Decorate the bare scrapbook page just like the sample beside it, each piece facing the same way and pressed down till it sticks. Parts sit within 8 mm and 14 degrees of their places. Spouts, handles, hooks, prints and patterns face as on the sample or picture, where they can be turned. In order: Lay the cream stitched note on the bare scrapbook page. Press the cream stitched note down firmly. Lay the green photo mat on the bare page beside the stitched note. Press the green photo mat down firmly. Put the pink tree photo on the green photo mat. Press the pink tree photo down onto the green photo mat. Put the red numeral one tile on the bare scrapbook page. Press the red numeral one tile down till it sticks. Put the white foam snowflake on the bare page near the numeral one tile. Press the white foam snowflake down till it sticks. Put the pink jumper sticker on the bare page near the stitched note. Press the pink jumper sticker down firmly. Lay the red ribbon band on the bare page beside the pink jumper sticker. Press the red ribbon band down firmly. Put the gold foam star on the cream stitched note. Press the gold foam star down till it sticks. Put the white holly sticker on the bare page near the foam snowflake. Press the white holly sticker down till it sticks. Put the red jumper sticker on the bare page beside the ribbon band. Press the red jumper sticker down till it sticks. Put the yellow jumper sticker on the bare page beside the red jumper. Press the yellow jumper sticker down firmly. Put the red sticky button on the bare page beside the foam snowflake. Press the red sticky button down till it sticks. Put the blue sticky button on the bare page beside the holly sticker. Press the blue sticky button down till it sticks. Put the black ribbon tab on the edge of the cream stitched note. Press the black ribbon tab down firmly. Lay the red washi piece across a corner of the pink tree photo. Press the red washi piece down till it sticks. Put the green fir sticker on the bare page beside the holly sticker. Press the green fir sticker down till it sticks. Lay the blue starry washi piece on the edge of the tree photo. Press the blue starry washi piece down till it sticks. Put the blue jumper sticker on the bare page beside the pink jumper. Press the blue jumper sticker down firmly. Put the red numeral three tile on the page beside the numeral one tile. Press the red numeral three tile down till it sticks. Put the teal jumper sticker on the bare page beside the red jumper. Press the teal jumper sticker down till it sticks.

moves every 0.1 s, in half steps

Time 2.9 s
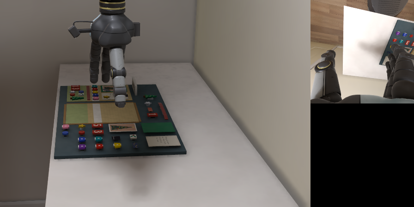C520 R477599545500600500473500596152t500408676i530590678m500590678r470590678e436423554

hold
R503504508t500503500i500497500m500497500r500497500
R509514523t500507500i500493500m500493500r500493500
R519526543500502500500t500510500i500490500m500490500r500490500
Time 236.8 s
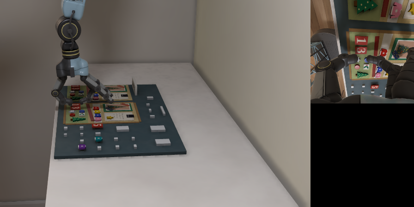C520 R434664686508600501599492515023t500476658i530624657m500522660r470625657e445481687

R532484417500500502500e560486423
R540492404e570496404
R541496400500502502500t500499500
R539500400500502502500
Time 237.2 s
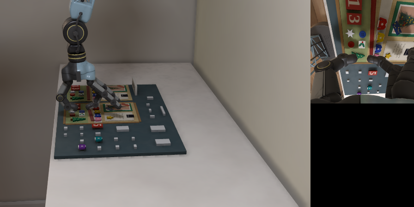C520 R442662665507600501599493514025t500475658i530625657m500523660r470625657e458480668

R540502400500500502500
R543500398500500502500
R541500398500500502500
R539500400500500502500
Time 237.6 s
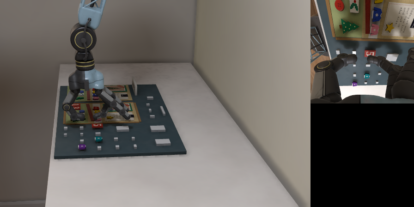C520 R451662643505600501599495514025t500474658i530625657m500523660r470625657e469480646

R541500400
R540502404500502502500
R535504414
R526508435500500502500
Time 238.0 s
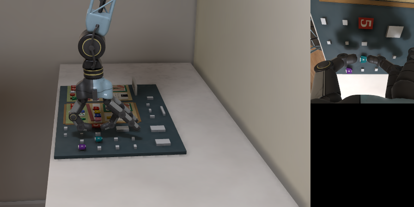C520 R459663623504600501599496514025t500474658i530625657m500523660r470625657e474480625

R517510458
R508508481
hold
hold
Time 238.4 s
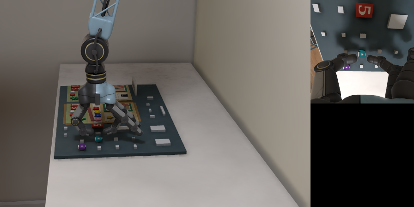C520 R461664619503600501599497514025t500474658i530625657m500523660r470625657e475481619

hold
R500506500
R500512500
R498516502
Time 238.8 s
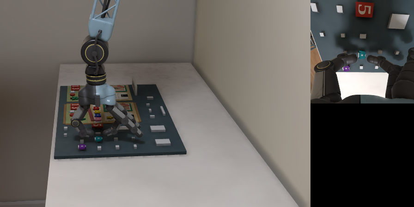C520 R461666620503600501599497514025t500474658i530625657m500523660r470625657e476482619

R498514502
R498508500
hold
Rt500502500m500498500
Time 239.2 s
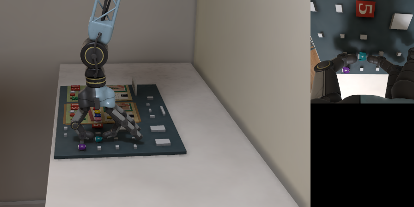C520 R461667620503600501599497514025t500474658i530625657m500523660r470625657e476484620

Rt500505500m500495500
Rt500505500m500495500
Rt500504500m500495500
Rt500503500m500499500
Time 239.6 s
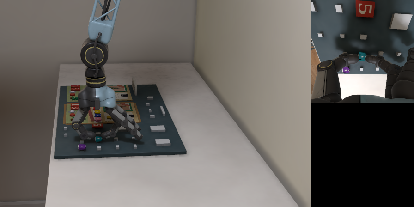C520 R461667620503600501599497514017t500479658i530625657m500519661r470625657e476484620

R500500500t500503500m500500499
Rt500499499i500499501m500497498r500499501
Ri500497503m500497499r500497503
Ri500496504r500496504
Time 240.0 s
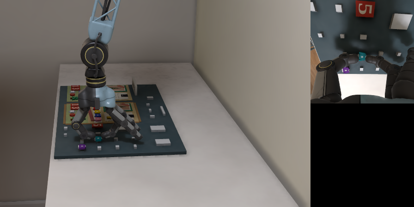C520 R461667620503600501599497514016t500479658i530624657m500519660r470624658e476484620

Ri500495504r500497502
Rt500501500i500496503
Ri500497502r500499501
Rr500498502
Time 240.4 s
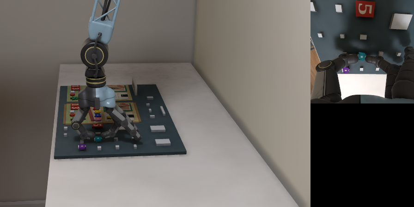C520 R461667620503600501599497514016t500478658i530618662m500518660r470621660e476484620

hold
R500496500r500499501
R500492502
R499484506
